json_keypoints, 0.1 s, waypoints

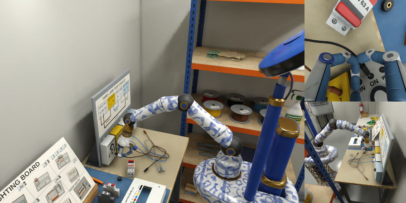R 652 108 64, 14 18 -97, 84 51 21, 0, tips 0 0 130, 8 6 130, -8 5 130. Base. Camera 119 1094 1013, 30 -84 -46, -94 -34 1
{"arm": {"points": [635.8, 86.2, 181.2, 644.1, 102.7, 62.2, 660.8, 112.8, 66.5], "thumb": [0.0, 0.3, 130.4], "index": [8.3, 6.1, 130.0], "middle": [-8.1, 5.2, 130.3]}, "base": [0.0, 0.0, 0.000]}

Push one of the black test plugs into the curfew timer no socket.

{"arm": {"points": [642.3, 87.0, 179.3, 645.1, 100.2, 58.9, 672.5, 116.3, 65.7], "thumb": [0.0, 16.0, 116.3], "index": [-11.5, -6.2, 110.8], "middle": [12.7, -7.7, 110.1]}, "base": [-0.3, 0.0, 0.000]}
